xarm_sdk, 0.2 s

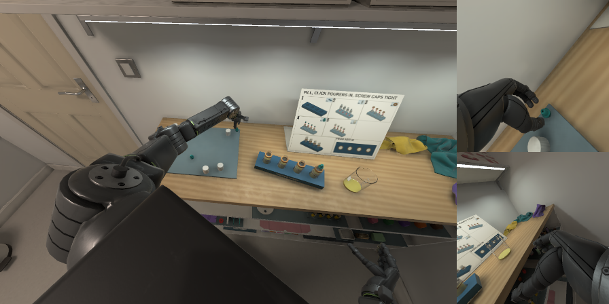R 411 -272 919, 77 54 -34, 57 -82 -1, 81, tips 13 -10 103, 18 89 104, 4 90 105, -11 90 102, -24 88 86. L 649 378 905, -1 0 -100, -95 -31 0, 27, tips 12 -20 105, 20 -59 106, 5 -59 105, -8 -34 56, -18 -33 50. Base. Head 36 52. Camera 113 44 1474, 50 36 -79, 59 -81 0
right.set_servo_cartesian([411.3, -271.5, 919.1, -179.1, -70.2, 33.9])
right.set_gripper_position(850)
right.move_thumb(12.6, -10.2, 102.9)
right.move_index(17.8, 89.0, 104.3)
right.move_middle(3.7, 89.6, 105.3)
right.move_ring(-11.1, 89.8, 102.1)
right.move_little(-23.6, 87.7, 85.8)
left.set_servo_cartesian([649.1, 377.6, 905.2, 179.7, 0.2, -72.2])
left.set_gripper_position(281)
left.move_thumb(12.1, -19.6, 104.7)
left.move_index(20.1, -58.7, 105.6)
left.move_middle(5.3, -58.9, 105.3)
left.move_ring(-8.0, -33.7, 55.7)
left.move_little(-18.1, -32.7, 49.7)
base.move(0.0, 0.0, 0.0)
head.move(35.9, 52.2)

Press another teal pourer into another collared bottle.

right.set_servo_cartesian([411.3, -271.6, 919.0, -179.1, -70.2, 34.0])
right.move_middle(3.7, 89.8, 105.3)
right.move_little(-23.6, 87.8, 85.9)
left.set_servo_cartesian([649.3, 377.3, 904.2, 179.7, 0.3, -72.2])
left.set_gripper_position(286)
left.move_index(20.1, -58.8, 105.6)
left.move_middle(5.3, -59.0, 105.2)
left.move_ring(-8.0, -34.4, 55.1)
left.move_little(-18.0, -32.7, 49.8)
base.move(-0.1, 0.0, 0.0)
